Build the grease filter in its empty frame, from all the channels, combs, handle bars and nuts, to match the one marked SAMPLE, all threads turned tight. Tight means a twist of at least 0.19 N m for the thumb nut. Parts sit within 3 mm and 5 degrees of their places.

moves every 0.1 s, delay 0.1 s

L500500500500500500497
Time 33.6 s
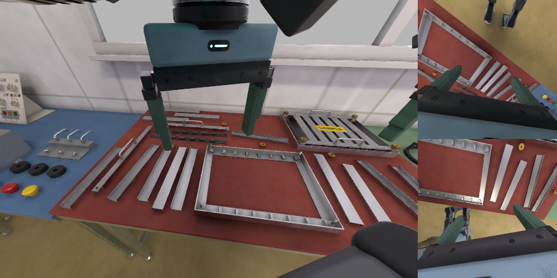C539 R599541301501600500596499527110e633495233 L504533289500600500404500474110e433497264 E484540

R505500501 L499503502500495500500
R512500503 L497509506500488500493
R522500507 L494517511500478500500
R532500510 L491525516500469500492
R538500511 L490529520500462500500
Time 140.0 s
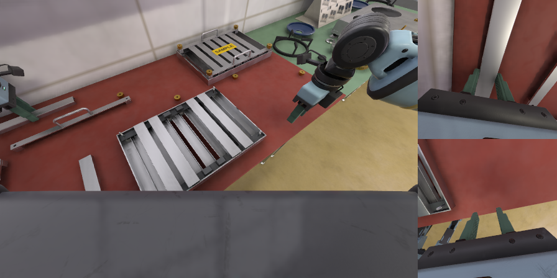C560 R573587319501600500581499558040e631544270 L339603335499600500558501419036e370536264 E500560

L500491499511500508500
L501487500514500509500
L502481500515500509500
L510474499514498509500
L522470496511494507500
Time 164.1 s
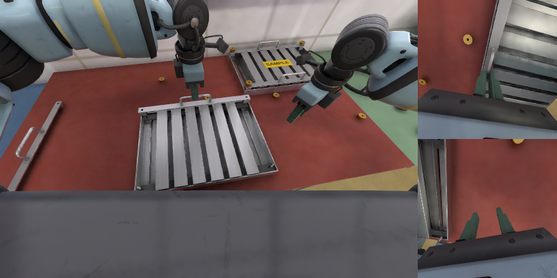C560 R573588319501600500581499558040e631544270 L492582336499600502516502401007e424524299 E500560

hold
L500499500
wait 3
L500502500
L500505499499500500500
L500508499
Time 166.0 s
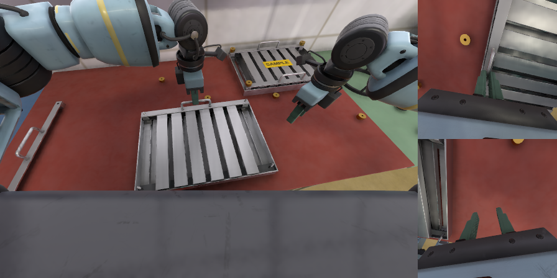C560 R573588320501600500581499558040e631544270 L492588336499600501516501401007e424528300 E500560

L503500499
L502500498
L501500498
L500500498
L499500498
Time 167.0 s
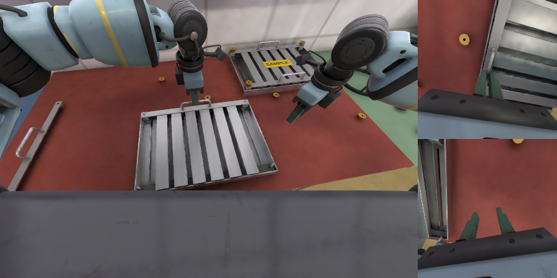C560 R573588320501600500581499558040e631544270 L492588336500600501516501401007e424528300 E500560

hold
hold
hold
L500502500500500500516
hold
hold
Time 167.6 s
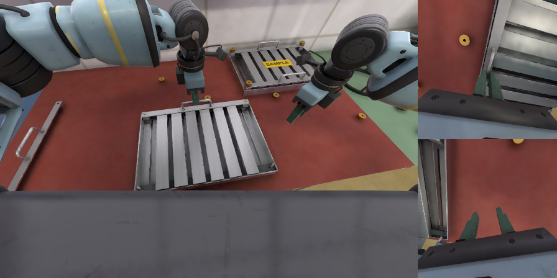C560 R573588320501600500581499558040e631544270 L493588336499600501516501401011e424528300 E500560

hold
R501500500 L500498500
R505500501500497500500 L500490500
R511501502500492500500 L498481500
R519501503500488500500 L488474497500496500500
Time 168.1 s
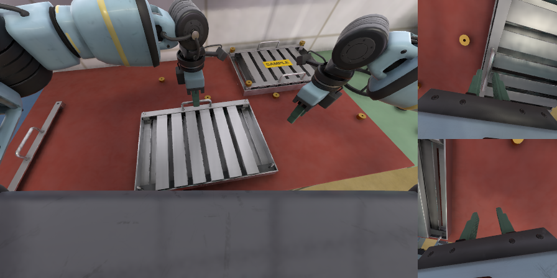C560 R574588320501600500580499559040e632544269 L493587336500600500516501401023e424527300 E500560

R525501504500485500500 L475474493500491500500
R528501505500482500500 L461483490500487500500
R528502505501481500500 L452495487500484500500
R529502505501482500500 L448500486500483500500e454496480
R529502504500482499500 L448500486499482500500
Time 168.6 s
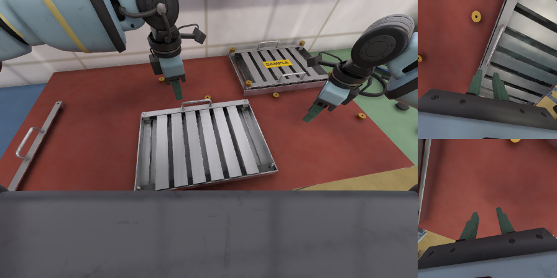C560 R587589322500600500560499580040e636544263 L477577332500600501534501406023e409522295 E500560

R529502504500481499500 L448500486499482500500
R529502505500481500500 L448501486499483500500
R529501506500481500500 L448500486500483500500
R530501505500481500500 L448500486500482501500
R529502505501482499500 L448500486499482501500e467501466
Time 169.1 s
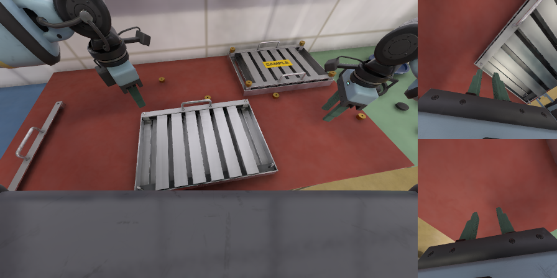C560 R602590324501600500529500596040e639544257 L449577325500600501563501422023e385523280 E500560

R529502505501482499500 L448500486499483500500
R529502505500481500500 L448499486500483500500
R529501505500481500500e503496494 L448500486500482500503
R530502505501481499500 L448500487499482500500
R530501505501481499500 L448500486499482500500
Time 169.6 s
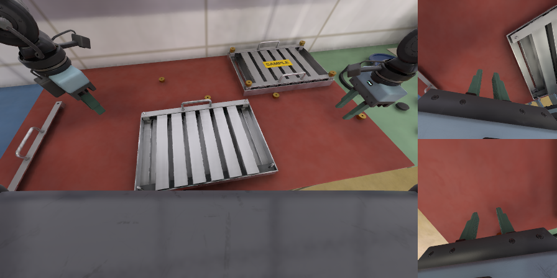C560 R618591327500600500494500600040e641543253 L420577318500600501585501447023e368527260 E500560

R529502505500481500500 L448500486500483501500
R529502505500482500500 L448500487500483501500
R529502505500482499500 L448500487500482500500
R529501505500481499497 L448501487500482500500
R528501505501482499500 L448501486500483501500
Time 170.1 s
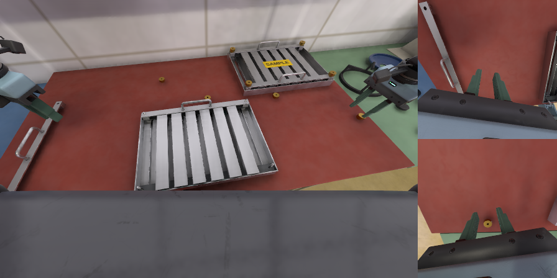C560 R634591329501600500460500592040e642543253 L392577310500600500598500478026e359533241 E500560

R526502504501483499500 L449501487500483501500
R520502503500487499500 L451504487500483500500
R514501503500491500500 L457510488499485500500
R507500502 L473516493500491501500
L489517498500497501500
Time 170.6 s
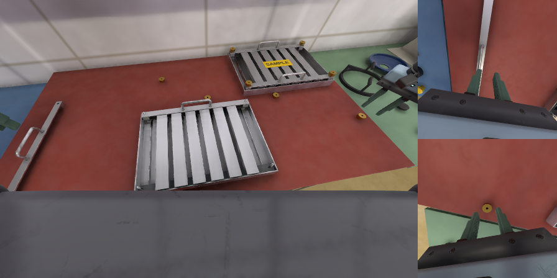C560 R646592331501600500437501578037e641543254 L365579303500600500600500509026e357537228 E500560

L498511499500499500500
L500504500
hold
hold
hold
R500506500500499500500 L500506499500500501500
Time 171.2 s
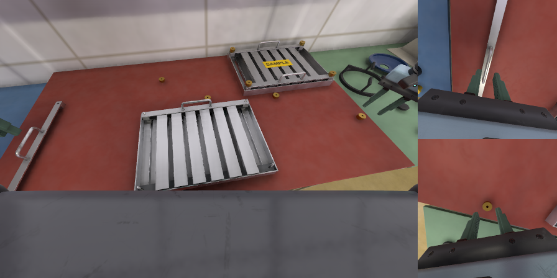C560 R647592331501600500436500577037e641543254 L362584303500600500599500512026e357538226 E500560

R499513499 L499513498
R499519499 L499520498
R499521499 L500522499
R499518499e500502500 L500518500
R500512500e500500501 L500513500
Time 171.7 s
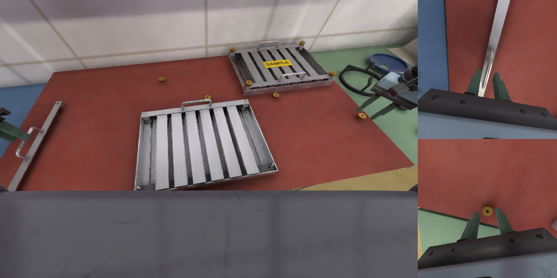C560 R646601331501600500436501577037e641545254 L362592302499600500599501512026e356539225 E500560

R501505500
R500502500 L500502499
hold
R500500500500500500479 L500500500500500500474
hold
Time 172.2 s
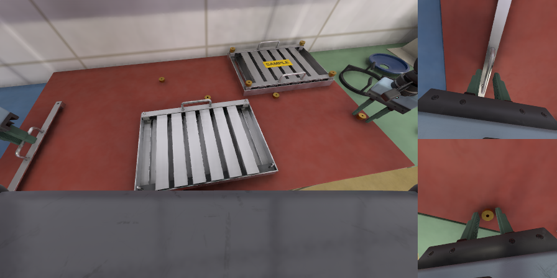C560 R646603331501600500436500577036e641545254 L362595302499600500599501513026e356539225 E500560

hold
hold
R500499500 L500499500
R500491500 L500491500
R498480500 L500480500
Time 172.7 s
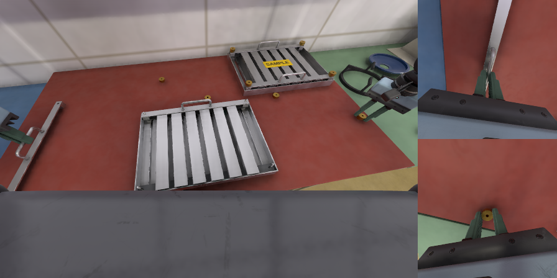C560 R646603331501600500436501577024e641545254 L362595302499600500599501513007e356539225 E500560

R492469500 L500464501
R485464500 L504454500501501500500
R483470501 L517456499501505500500
R485481501 L532466498500510500500
R492492500 L545481497500513500500
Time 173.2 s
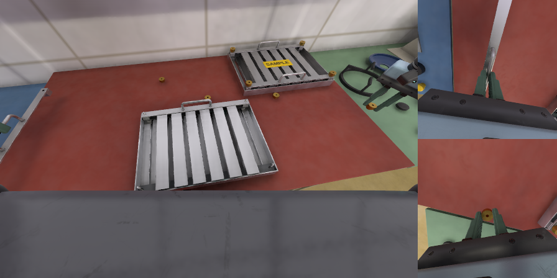C560 R641588331501600501436500577024e641542254 L365577302499600500600501510007e357537226 E500560

L551493496500515500500
R500500500 L553499495499516500500
Re501500500 L553499496499517500500e503491516
L554500496500516499500e504489518
L555499496500516499500e505488522
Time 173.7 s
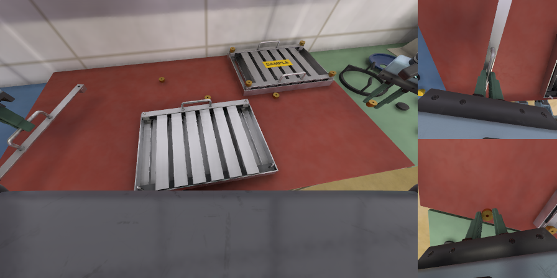C560 R639586331501600500436501577024e641541254 L391573300498600500598501482007e358535232 E500560

L554500495500517499500
L553499495500517499500
L553499495500516500500
L553499496500516500500
L554499495499516499500e521483540
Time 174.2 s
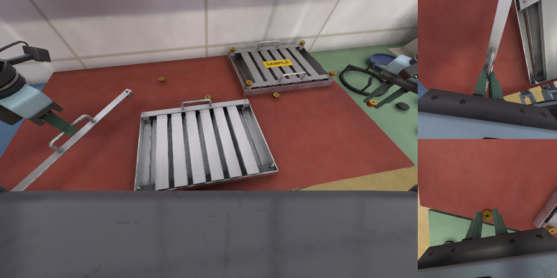C560 R639585331501600500436501577024e641541254 L420573297499600500588501453007e362528247 E500560

L554499494499516499500e524481540
L553499493500516499500e526484539
L552500492500517499500e530486539
L552499490500517500500e535487540
L552499488500516500500e539486538
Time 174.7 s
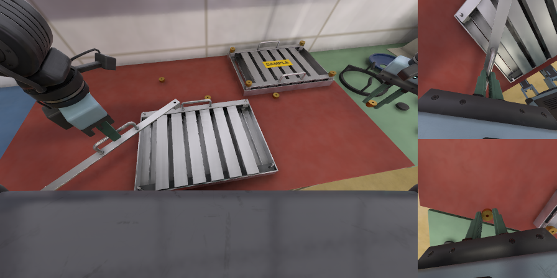C560 R639586331501600500436501577024e641541255 L448573293500600500570500428007e375520268 E500560

L552499485500516499500e542488535
L550499484500516499500e544490532
L550499483500516499500e548489529
L550499481500516500500e551490527
L550499481500516500500e554491523
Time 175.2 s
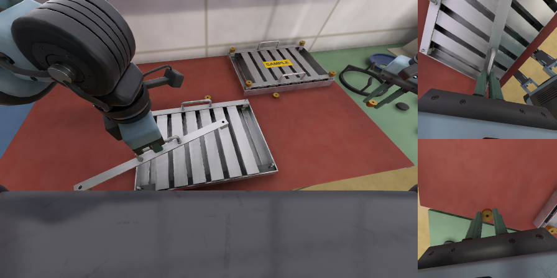C560 R639586331501600500436501577024e641541254 L476573285500600500545500411007e399514287 E500560

L548500481500515499500e554494518
L545505482500514499500e550499515
R500499500 L539510484500513499500e545504512
L525515490500508499500e529507508
L510516497500503499500e513508504
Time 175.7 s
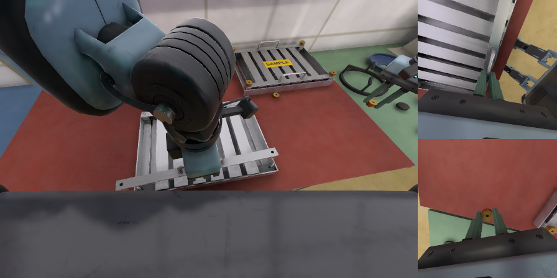C560 R639585331501600500436501577024e641541254 L501576275500600500519500402007e427512297 E500560

L501511500e502505502
L499503500500500500500
hold
hold
hold
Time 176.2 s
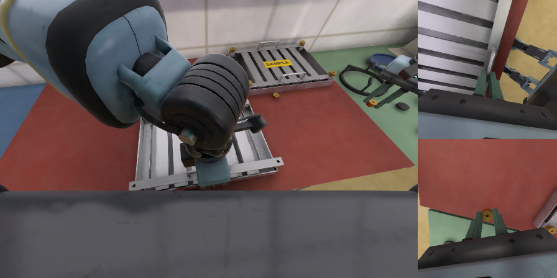C560 R639586331501600500436501577024e641541254 L503581274500600500516500401007e430514298 E500560

hold
L499500501498500500500
L498502502497500500500
L498504501
L499504500
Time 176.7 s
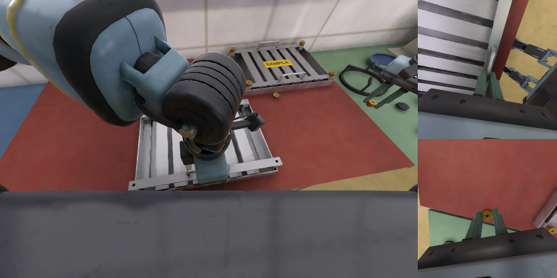C560 R639586331501600500436501577024e641541254 L503582274500600497516497401007e429515298 E500560

L500504499
L501504500
L500503500
hold
hold
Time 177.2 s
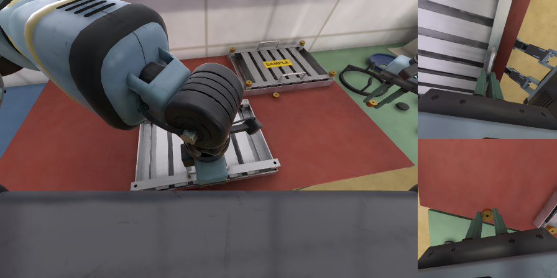C560 R639586331501600500436501577024e641541254 L503584274500600497516497401007e430517299 E500560

hold
L500502500
L500506500
L500509499501500501500
L500509499
L500507499501500500500
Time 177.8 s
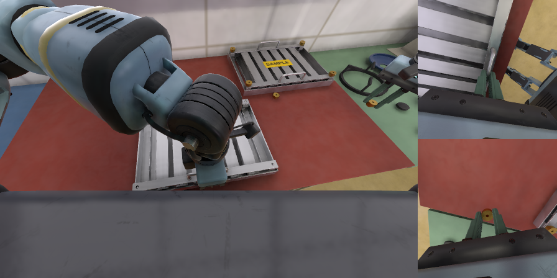C560 R639586331501600500436501577024e641541254 L503587274499600498516499401007e430518299 E500560

L500505500
L499503500
L498500501
hold
hold
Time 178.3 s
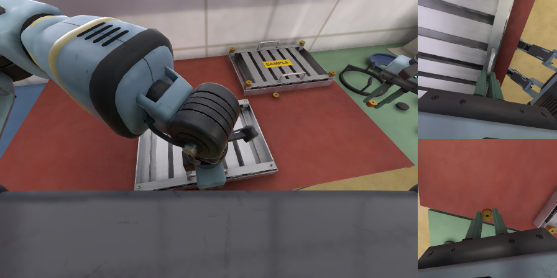C560 R639586331501600500436500577024e641541255 L502589274500600499516499401007e430520300 E500560

L500500501
L501500501
L502500501
L503500501
L502500500
L502500499
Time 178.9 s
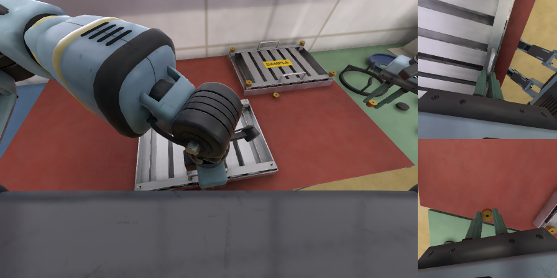C560 R639586331501600500436501577024e641541255 L503589274499600499516499401007e431520300 E500560

L501500498
L500500498
L498500498
L497500499
hold
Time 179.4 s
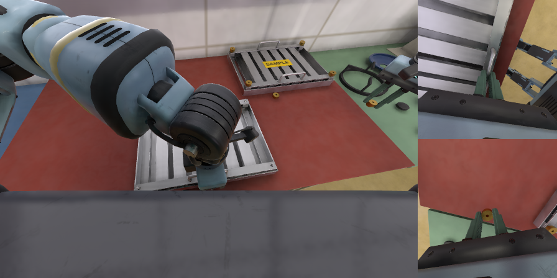C560 R639586331501600500436501577024e641541255 L503589274500600499516499401007e431520300 E500560

L499500501
L500500501
L501500501
L501500501
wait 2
L501501500500500500516
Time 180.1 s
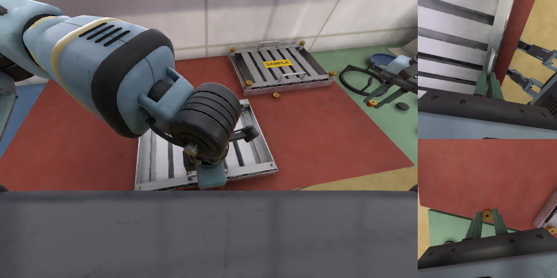C560 R639586331501600500436501577024e641541255 L503589274500600499516499401007e431520300 E500560

hold
L500501500
hold
hold
hold
L500490500
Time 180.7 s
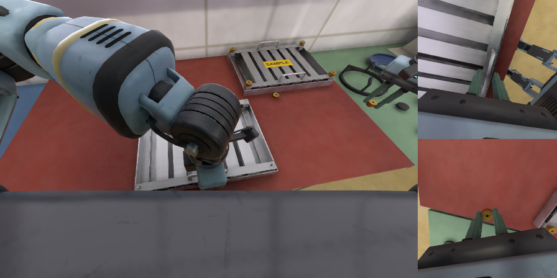C560 R639586331501600500436501577024e641541255 L503590274500600499516499401023e431520300 E500560

L500480503500499500500
L500474514500492500500
L500475527500483500503e490484494
L500484540500475500500
L499494550501470500505
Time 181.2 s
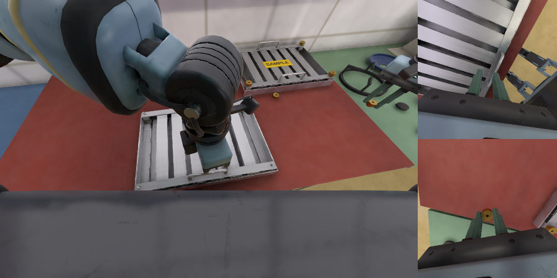C560 R639586332501600500436500577024e641541255 L503579282500600499533499405026e428515298 E500560

L499499554501467500500
L499500555501466500500
L500500555501466500500
L500500555501467500504e510501502
L500500555501467500500e512500502
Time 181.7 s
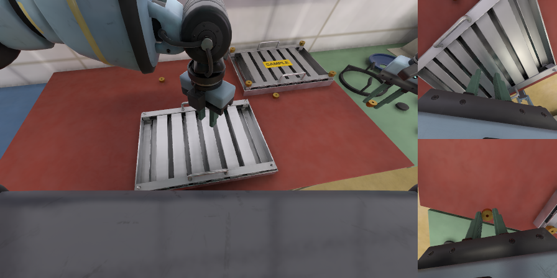C560 R639586331501600500436501577024e641541255 L503578311500600500582499442032e426516298 E500560

L499500554501467500500
L499500554501466500500
L500501554500467501504
L501501553501468501500
L500503550501470500500
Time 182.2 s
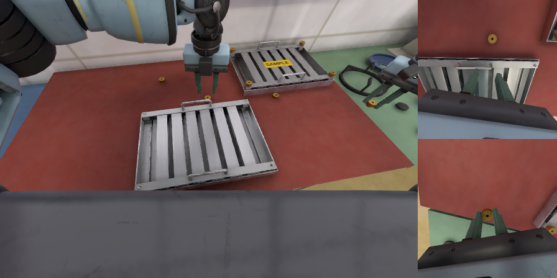C560 R639586332501600500436501577024e641541255 L503578341500600499600500501036e436518299 E500560

L500517539501476500500
L500532526501484500500
L501535513501492500500
L501527504
L501515500
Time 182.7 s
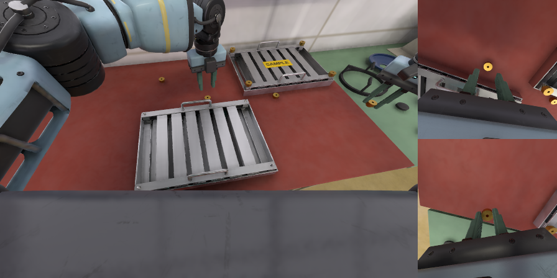C560 R639586331501600500436501577024e641541254 L502591356500600500594500533036e448529301 E500560

hold
L500501500
hold
hold
L501507499
L501514499
